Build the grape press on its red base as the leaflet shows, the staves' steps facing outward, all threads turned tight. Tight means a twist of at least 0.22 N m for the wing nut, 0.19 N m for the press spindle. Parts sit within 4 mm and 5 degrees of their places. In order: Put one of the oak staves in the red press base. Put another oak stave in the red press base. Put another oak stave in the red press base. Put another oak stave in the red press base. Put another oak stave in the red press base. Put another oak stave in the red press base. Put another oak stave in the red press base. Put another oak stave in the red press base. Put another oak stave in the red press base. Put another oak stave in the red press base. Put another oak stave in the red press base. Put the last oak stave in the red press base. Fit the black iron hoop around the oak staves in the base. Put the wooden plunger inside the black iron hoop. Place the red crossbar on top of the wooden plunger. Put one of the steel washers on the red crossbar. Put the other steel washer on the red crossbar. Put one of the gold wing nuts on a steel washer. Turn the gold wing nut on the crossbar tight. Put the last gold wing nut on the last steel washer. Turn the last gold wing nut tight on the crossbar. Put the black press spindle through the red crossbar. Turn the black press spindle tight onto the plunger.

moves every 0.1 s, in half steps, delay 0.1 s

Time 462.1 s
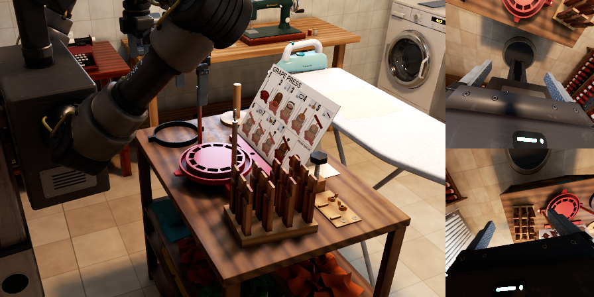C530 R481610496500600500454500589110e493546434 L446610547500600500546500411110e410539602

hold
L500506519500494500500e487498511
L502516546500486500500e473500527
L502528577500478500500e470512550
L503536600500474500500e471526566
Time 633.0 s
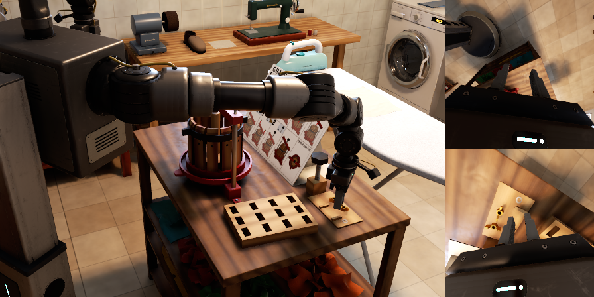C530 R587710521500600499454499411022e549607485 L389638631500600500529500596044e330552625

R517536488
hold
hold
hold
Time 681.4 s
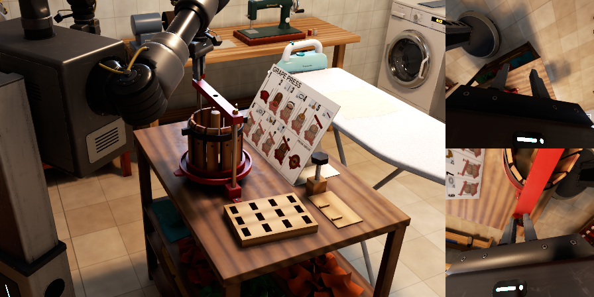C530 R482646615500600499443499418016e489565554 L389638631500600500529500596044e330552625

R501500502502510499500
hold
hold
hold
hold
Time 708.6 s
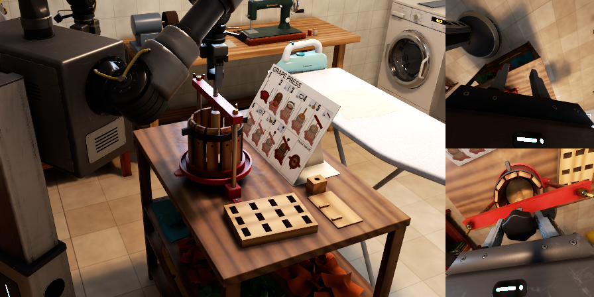C530 R495638582500600500543500410063e511544525 L389638631500600500529500596044e330552625

R499500498500374500500
R499500498500372500500e504504501
R500498500500372500500
R500500500500372500500e500500500
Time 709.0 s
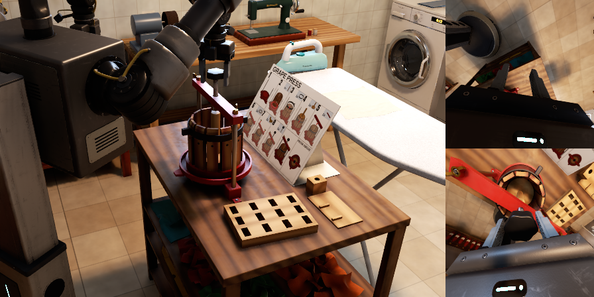C530 R495638582500600500597500478063e511544525 L389638631500600500529500596044e330552625

R500500500500372500500e501502502 L500500500
R500500500500372500500
R500500500500372500500e503504501
R500500500500374500500
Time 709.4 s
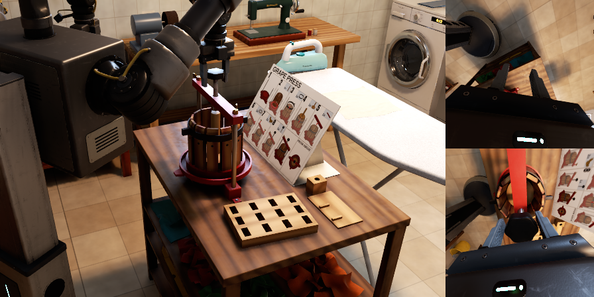C530 R495638582500600500578500562063e511544525 L389638631500600500529500596044e330552625

R500500500500372500500e503504501
R500498500500400500500
R499500498500448500500
hold
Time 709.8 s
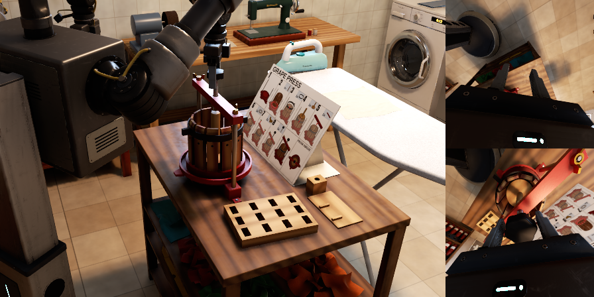C530 R495638582500600500513500599063e511544525 L389638631500600500529500596044e330552625

R500500500500498500500
hold
hold
R501500497500500500460
R499500498500500500460
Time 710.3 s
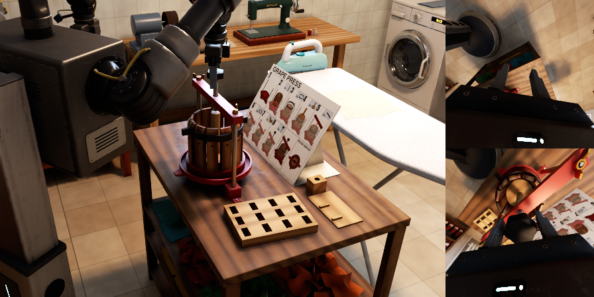C530 R495638582500600500510500599063e511544525 L389638631500600500529500596044e330552625

R500500500500500500460
R499500498500500500490
R499500498499508498490
R499500498500550500490
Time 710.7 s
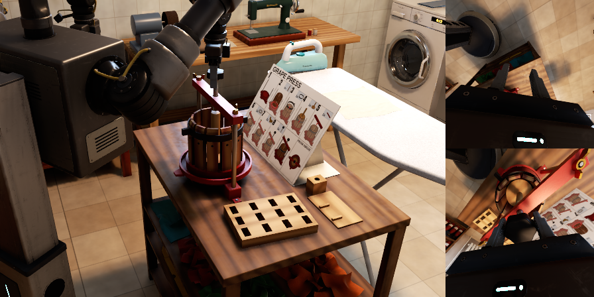C530 R495638583500600500510500599055e511544525 L389638631500600500529500596044e330552625

R499500498500596500500
R499500498500622500500
R499500496500628500500
R499500496501630502500
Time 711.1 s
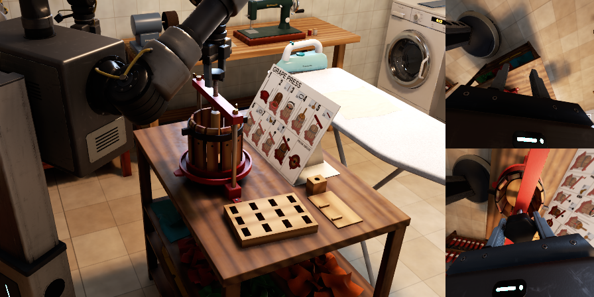C530 R495638583500600500568500573055e513547526 L389638631500600500529500596044e330552625

R496500495501630502500
R496500495500630500500
R496500493500628500500e511518503
R494500494500630500500e504504499
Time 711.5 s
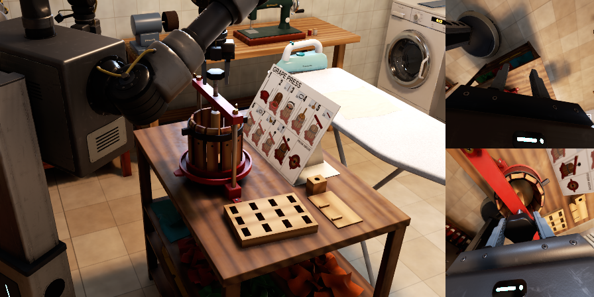C530 R495638583500600500600500492055e516552526 L390638631500600500529500596044e330552625

R494500494500630500500e501500497
R492500494501630502500e502504499
R492500494501628502500e500500500
R490500495501626502500e502502499
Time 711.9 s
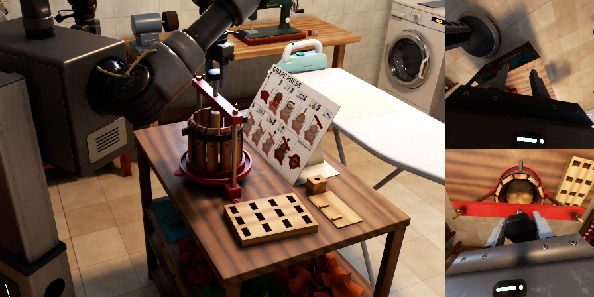C530 R496638583500600500555500416055e517553526 L390638631500600500529500596044e330552625

R490500495501628502500e499496498
R489500497503628501500
R489500497502630499500e503504501
R489500499502630499500e498498501
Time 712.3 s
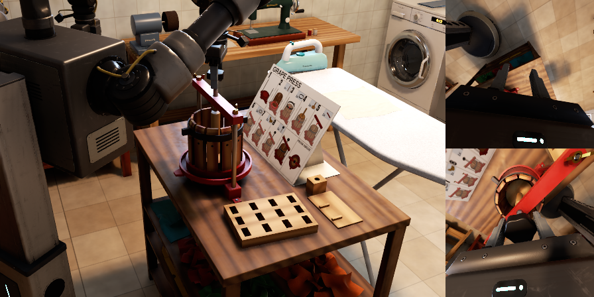C530 R496639582500600500469500405055e517552526 L390638631500600500529500596044e330552625

R490500501502628499500e500502500
R490500501502630499500e500500500
R490500503502626499500e500500500
R492500502502628499500e504506501
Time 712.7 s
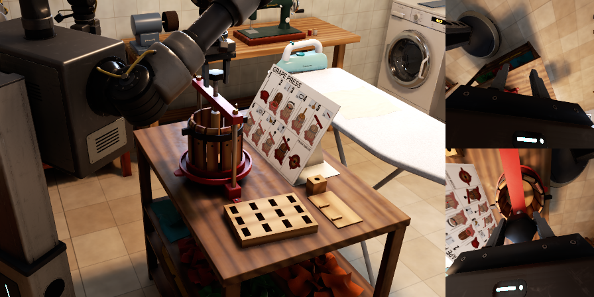C530 R496639582500600499407500464055e517553527 L390637631500600500529500596044e330552625

R492500502502622499510e507514502
R495500504502582499508
hold
hold
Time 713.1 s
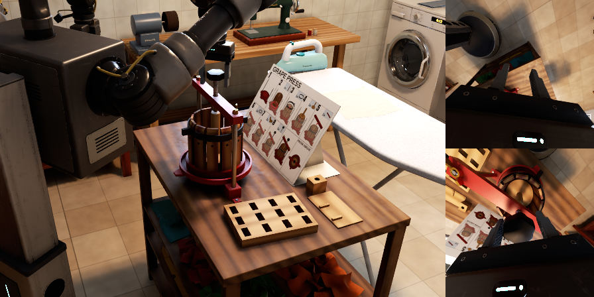C530 R495639582500600500405500531064e518555527 L389638631500600500529500596044e330552625

R501500497500492500500
R501500497500450500500 L502500499
R501500497500404500500 L502500499
R500500500500380500500e489478497
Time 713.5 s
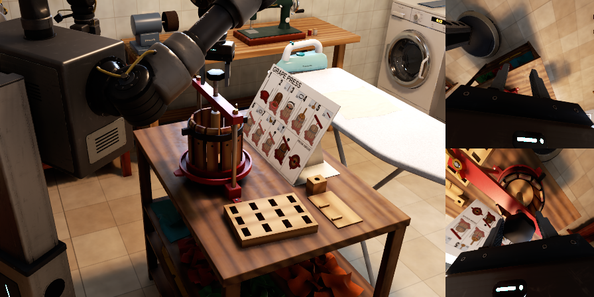C530 R495639582500600500401500510063e518554527 L389638631500600500529500596044e330552625

R498498501499372498500
R498498501500372500500
R500500500500372500500e486480496
R501500502500372500500 L498500501
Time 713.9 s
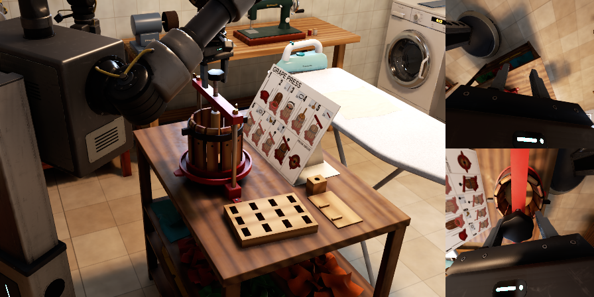C530 R495639582500600500429500429063e515550526 L389638631500600500529500596044e330552625

R500500500500372500500
R500498500500372500500e484478495
R499500498500372500500
R500498500500372500500e493492498
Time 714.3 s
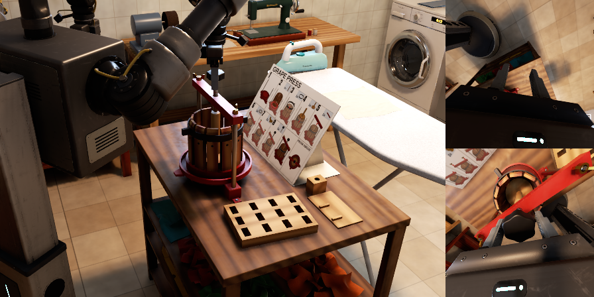C530 R495639582500600500511500401063e512546526 L389638631500600500529500596044e330552625

R500500500500372500500
R500500500500372500500e502500499
R500500500500372500500
R500500500500372500500e501498497
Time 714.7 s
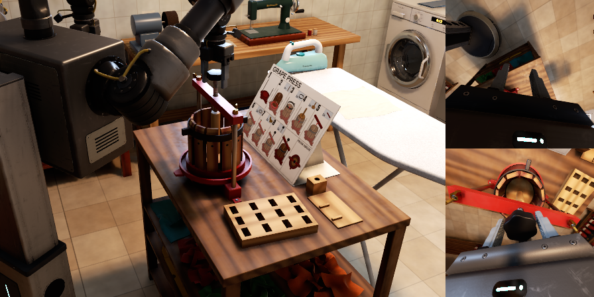C530 R495639582500600500584500447063e511545526 L389638631500600500529500596044e330552625

R500500500500372500500e502500499 L499500498
R499500498500372500500e504502499
R500500500500372500500e502502499
R502500499500374500500
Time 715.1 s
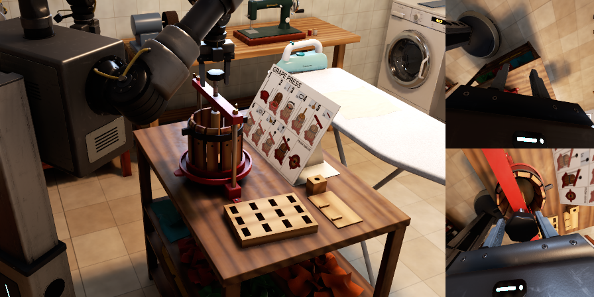C530 R495639582500600500594500533063e511545526 L389638631500600500529500596044e330552625

R500498500500374500500e500500500
R500498500500372500500
R500500500500380500500e504506501
R500500500500422500500
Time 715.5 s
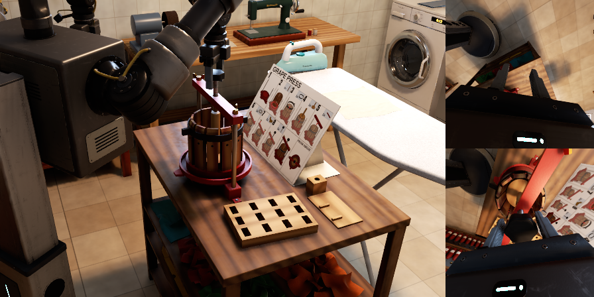C530 R495639582500600500534500594063e511544525 L389638631500600500529500596044e330552625

hold
R500500500500494500500
R499500498
hold
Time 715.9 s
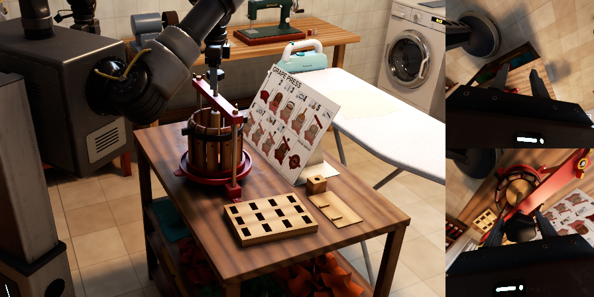C530 R495639582500600500510500600063e511545525 L389638631500600500529500596044e330552625

R500500500500480500500
R500500500500442500500
R500500500500410500500
R500498500499398498500
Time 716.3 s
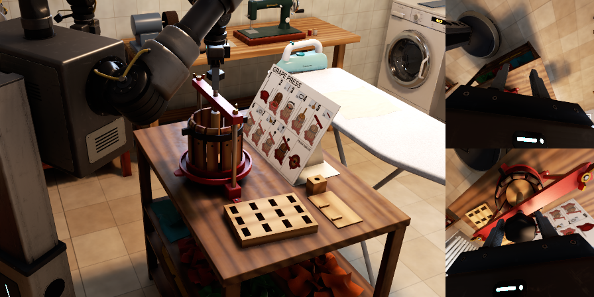C530 R495639582500600500484500599063e511544525 L389638631500600500529500596044e330552625

R500498500499420498460
R499500498500458500460
R500500500500488500460
R501500502500500500490
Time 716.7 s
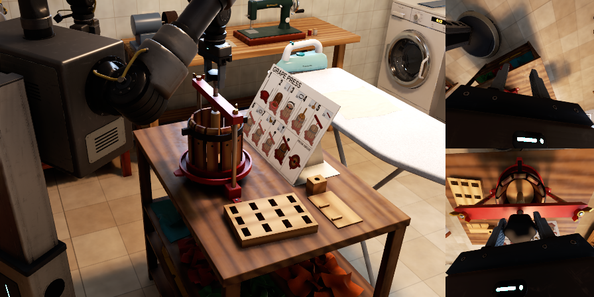C530 R495639582500600500442500581055e508542525 L389638631500600500529500596044e330552625

R501500502501528502490
R499500503500574500490
R501500502500610500500
R500502500500626500500
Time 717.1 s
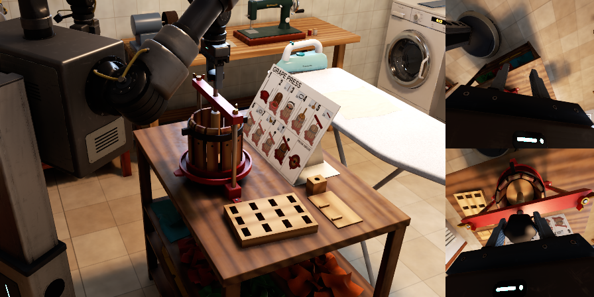C530 R495639582500600500471500596055e509543526 L389638631500600500529500596044e330552625

R500502500502628499500
R499502498502628499500e516518499
R499502498502626499500
R501502496502626499500 L501498497
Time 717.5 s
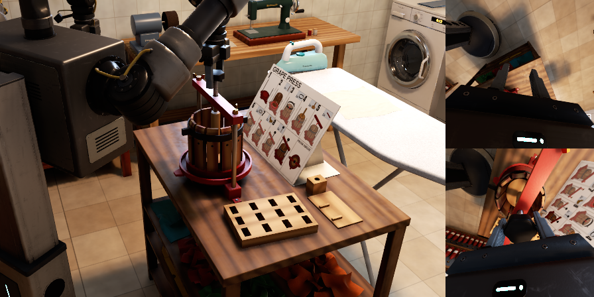C530 R495639583500600499555501583055e513547526 L389638631500600500529500596044e330552625

R500502494502628499500
R498502494502626499500
R498502492502628499500e515518500
R496502493502628499500e511514501
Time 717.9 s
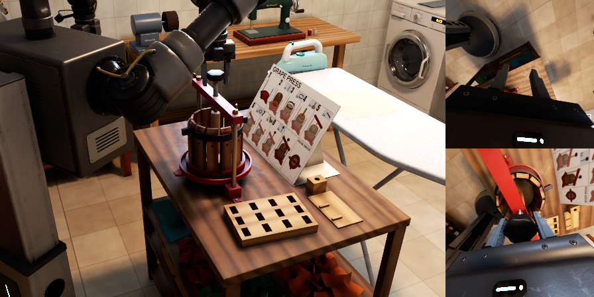C530 R495639583499600500600501509055e516552527 L390638631500600500529500596044e330552625

R495502491500626500500e502500499
R493502492498628501500e501502502 L495498497
R491502492498624501500e499500503
R491502492498624501500e499502503
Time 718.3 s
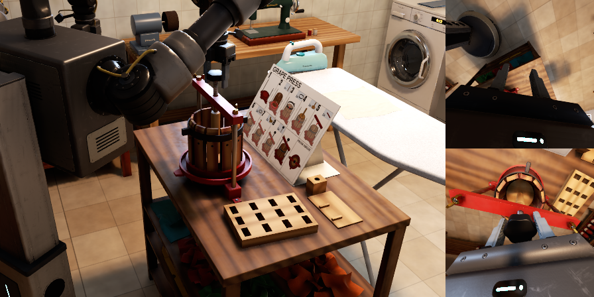C530 R496639583500600501570501428055e517553526 L390638631500600500529500596044e330552625

R490502495500626500500e501506504
R490502495500626500500e498500501
R488502495500628500500e499500503
R489500497501626502500e499502503
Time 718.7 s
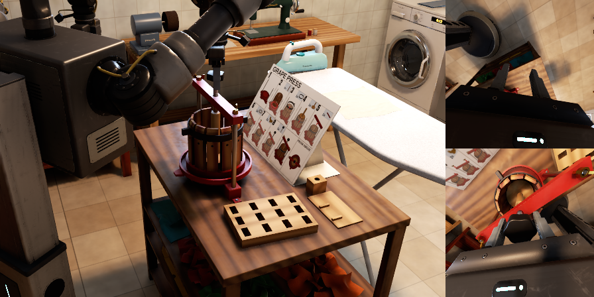C530 R496639582500600500489500401055e517553526 L390638631500600500529500596044e330552625

R489500499501626502500e498498501
R489500499501624502500e501502502
R490500501500626500500e496496501
R490500503500626500500e499502503
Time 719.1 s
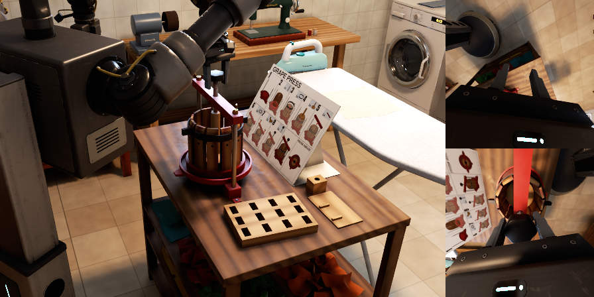C530 R496639582500600500416500446055e517553526 L389637631500600500529500596044e330552625

R490500503502626499500e503510503
R493500504502626499500e503504501
R495498504502600499500e496496501
R494498502500556500500
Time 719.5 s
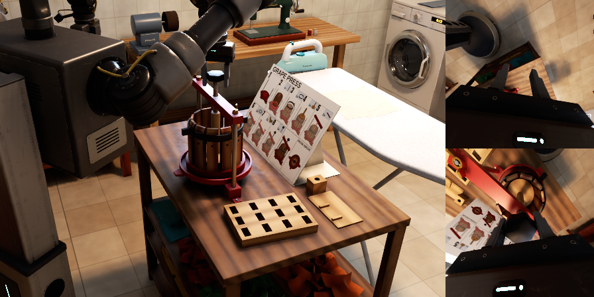C530 R495640582501600500404501527055e518554527 L389637631500600500529500596044e330552625

hold
R496500499500508500500 L499500498
hold
hold
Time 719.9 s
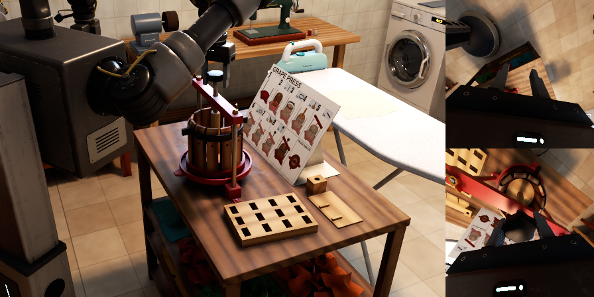C530 R495640582500600500409500541055e517553527 L389638631500600500529500596044e330552625

R496500499500502500513
hold
hold
hold
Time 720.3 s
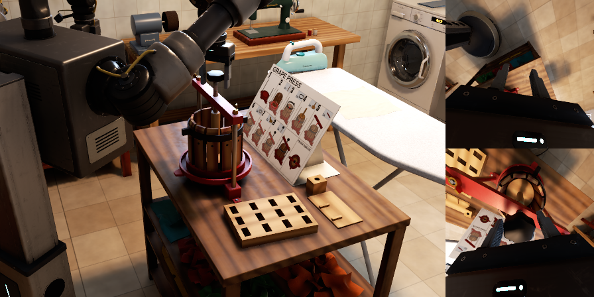C530 R495640582500600500409500541068e517554527 L389638631500600500529500596044e330552625

R500496500
R500474500
R501448497
R502428493
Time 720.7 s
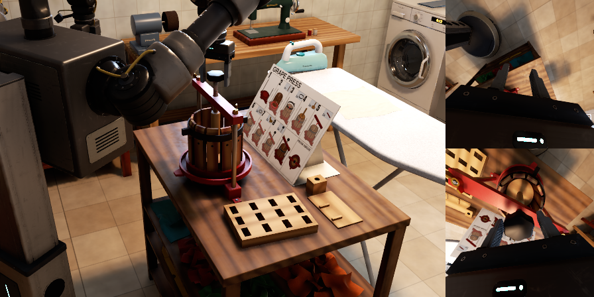C530 R495636582500600500409500542068e517553527 L389638631500600500529500596044e330552625

R505428482e483444466
R517444455e494444443
R530462430e520460424
R537476413e538480416
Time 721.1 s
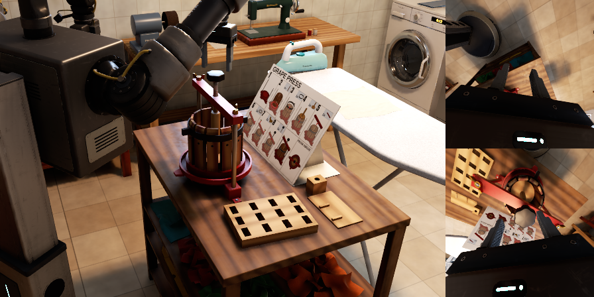C530 R497624576501600500409501542068e514543519 L389638631500600500529500596044e330552625

R539478412e538486416
R534482422e531492425
R523484440e523496440 L498500501
R511490467e512498465
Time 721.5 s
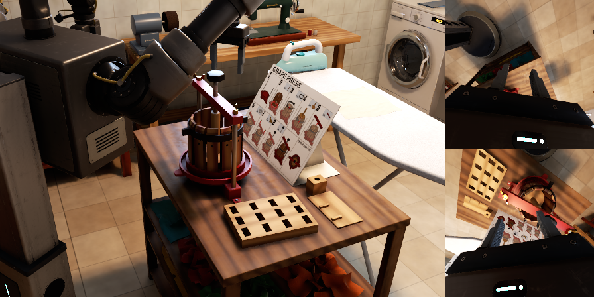C530 R504620560500600501409500542068e522539502 L390638631500600500529500596044e330552625

R503496489498500501500e503498489
hold
hold
hold
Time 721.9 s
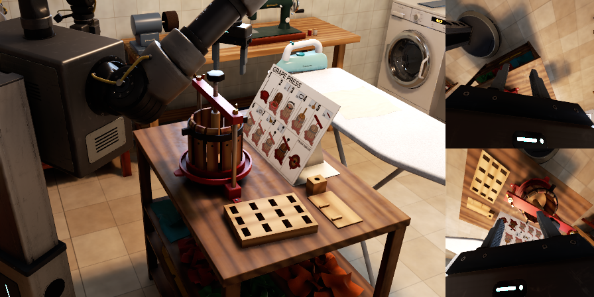C530 R505619557500600500409500542068e523539498 L389638631500600500529500596044e330552625

hold
hold
hold
hold
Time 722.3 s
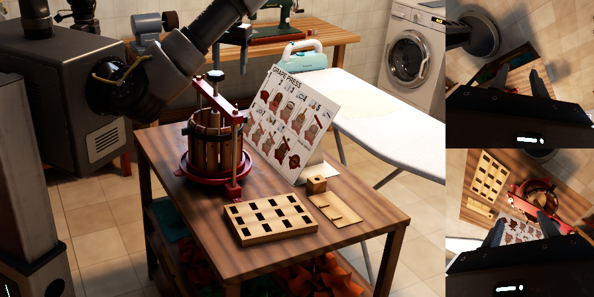C530 R505619557500600500409500542068e523539498 L389638631500600500529500596044e330552625

hold
hold
hold
hold
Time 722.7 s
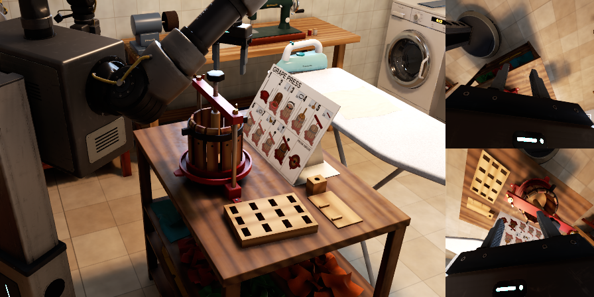C530 R505619557500600500409500542068e523539498 L389638631500600500529500596044e330552625

hold
hold
hold
hold
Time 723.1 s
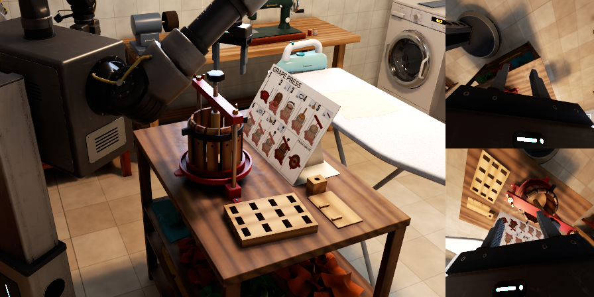C530 R505619557500600500409500542068e523539498 L389638631500600500529500596044e330552625

done
